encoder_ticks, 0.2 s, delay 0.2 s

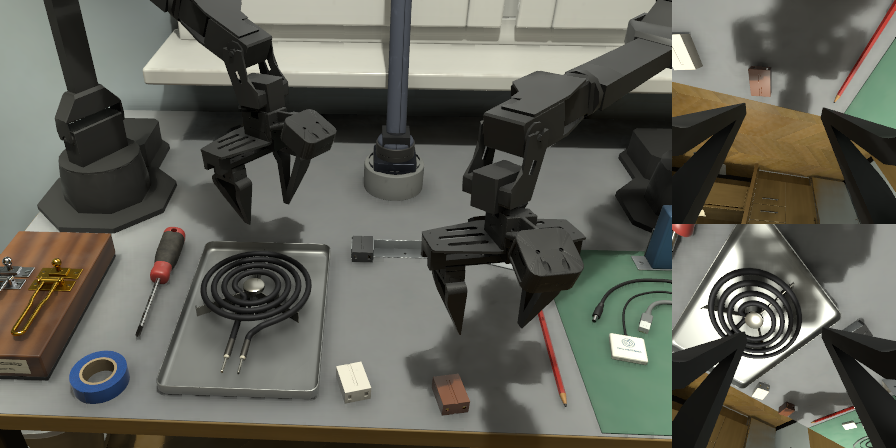R joints 58 -1 113 -2 63 10, 250 -174 115, 8 6 -100, -76 65 -2, 66. L joints 48 37 58 -7 80 60, 444 83 107, 15 2 -99, -20 98 -1, 66. Camera 928 -56 559, -82 -4 -57, -5 100 0
2713,2037,3330,2024,2766,2160,66,2594,2467,2706,1963,2964,2733,66

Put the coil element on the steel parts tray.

done
